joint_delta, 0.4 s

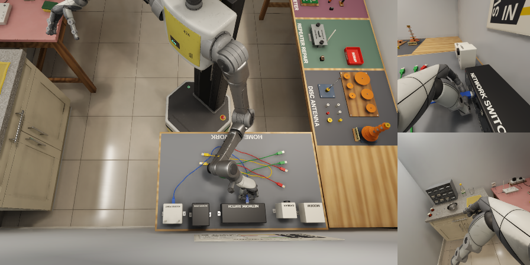R joints -35 109 60 134 -113 70 -40, 491 -338 435, 65 42 -63, 48 -87 -8, 104, tips 9 -10 133, 25 112 135, 7 113 135, -11 113 131. L joints -4 22 20 103 -25 -99 124, 368 689 35, 37 39 -84, 75 -67 2, 0, tips 18 -40 122, 20 -64 123, 7 -49 68, -11 -46 61. Torso joints 732. Base. Camera 614 567 1277, -25 -22 -94, -71 71 2

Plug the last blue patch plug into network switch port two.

R499505499498499499503500 L513508501474504512502501t502473486i504526484m500500499r500501499 B500500500
